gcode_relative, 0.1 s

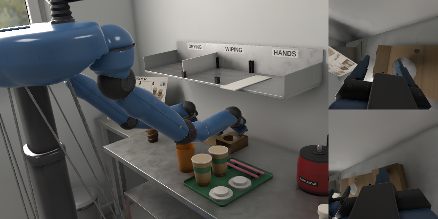R 788 -44 70, 61 40 -68, 1 -86 -51, 0. L 739 272 70, 52 62 -59, 1 -70 -72, 76. Base. Camera -349 -1077 724, 54 78 -31, 80 -59 -10

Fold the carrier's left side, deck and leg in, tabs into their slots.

T1 G91 G1 X0.0 Y0.0 Z0.0 A0.0 B0.0 C0.0 S0.4
T2 G91 G1 X-0.3 Y8.2 Z8.0 A-4.3 B0.0 C-0.5 S42.5
